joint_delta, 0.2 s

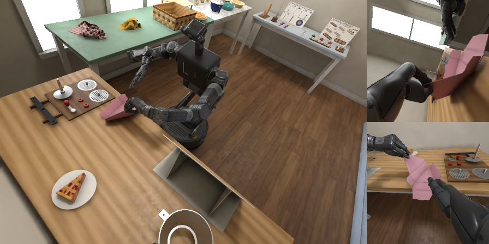R joints 69 50 -34 140 58 -86 95, 465 -109 887, 10 64 -76, 98 -19 -3, 30, tips 55 104 74, 27 143 97, 5 154 102, -18 145 98, -39 121 88. L joints 92 13 -32 47 103 -75 -94, 725 29 943, 46 -57 -68, 33 82 -47, 0, tips 16 -40 123, 24 -50 126, 6 -50 124, -10 -42 56, -22 -42 51. Torso joints 120. Base. Camera 1126 597 1676, -58 -32 -75, -64 75 18

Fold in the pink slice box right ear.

R454502520503460521576501t500500500i500500500m500500500r501500500l500502497 L500500500501499501500500t505462477i493524487m498516489r500500500l500500500 B500500500
